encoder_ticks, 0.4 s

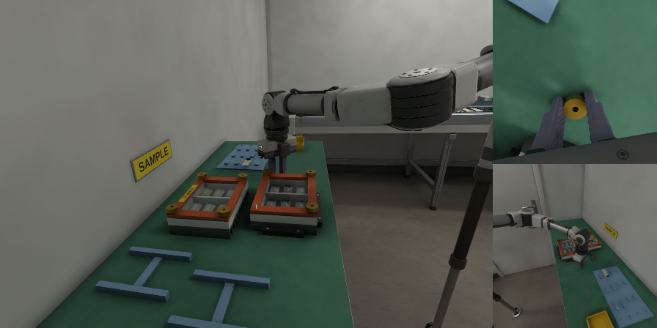R joints -28 79 94 88 -79 -86 3, 774 -162 13, 0 1 -100, -89 -45 -1, 24. Torso joints 682. Base. Camera 865 578 346, 0 -93 -36, -100 2 -6
1732,2946,3118,3047,1153,1070,2077,24,682,0,0,2048

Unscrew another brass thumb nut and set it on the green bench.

1690,3024,3071,3101,1076,1021,2402,37,682,0,0,2048
